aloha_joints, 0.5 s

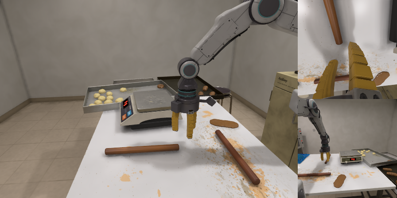R joints 6 63 75 42 -11, 574 -55 68, -1 0 -100, 9 -100 0, 56. Torso joints 529. Camera 736 529 436, -4 -93 -36, -100 6 -3
[0.108, 1.105, 1.308, 0.738, -0.200, 0.56, 0.529]

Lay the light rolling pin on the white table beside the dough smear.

[0.075, 1.325, 0.770, 1.044, -0.079, 0.55, 0.529]
